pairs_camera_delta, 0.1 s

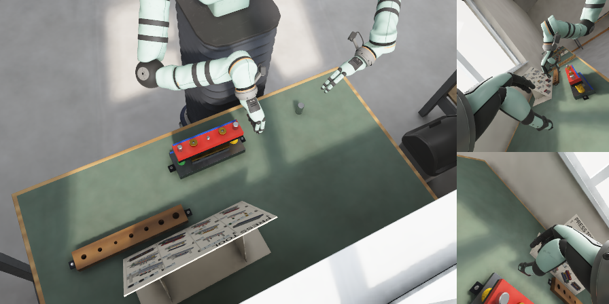R 81 -83 1195, -4 45 89, 44 81 -39, 24, tips 12 14 104, 13 65 106, 5 37 62. L 320 -211 1212, -50 58 64, 53 -38 76, 69, tips 13 2 105, 20 -80 105, 5 -81 105. Base. Camera 1229, 4 -45 -89

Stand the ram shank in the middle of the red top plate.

R: position x=+5 y=-4 z=+0 rotation rx=-0.2 ry=-0.2 rz=+0.1 grip=+1 thumb thumb_x=+1 thumb_y=+0 thumb_z=+0 index index_x=+0 index_y=+0 index_z=+0 middle middle_x=+0 middle_y=+0 middle_z=+0 | L: position x=+5 y=-4 z=+2 rotation rx=-0.3 ry=-0.3 rz=+0.2 grip=-1 thumb thumb_x=+0 thumb_y=+1 thumb_z=+0 index index_x=+0 index_y=-1 index_z=+0 middle middle_x=+0 middle_y=+0 middle_z=+0 | base forward=-16 left=+43 turn_left=+0.0
